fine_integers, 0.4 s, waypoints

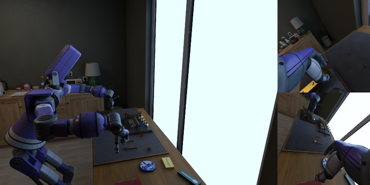R 471 -430 205, 0 0 -100, 54 84 0, 47, tips 15 4 124, 15 89 126, 7 43 74, -10 40 66. L 527 460 98, 4 3 -100, -7 -100 -3, 30, tips 15 -24 125, 24 -69 126, 7 -69 125, -10 -40 66. Base. Camera 341 -1270 748, 26 93 -27, 96 -27 0
47095,-43032,20547,8844,30100,-58,4731,1497,398,12430,1514,8934,12560,653,4325,7407,-993,4020,6572,52681,45951,9807,-31076,1096,-548,2953,1547,-2449,12474,2387,-6890,12567,666,-6915,12529,-989,-4034,6607,0,0,0

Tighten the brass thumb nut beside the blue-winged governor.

47064,-42981,20576,9075,30062,-43,4634,1492,463,12424,1516,8952,12559,655,4326,7418,-995,4019,6581,52564,45852,9800,-29996,-8676,-550,1735,1547,-2861,12484,2391,-6080,12576,666,-6175,12533,-987,-4034,6617,-25,-27,-1
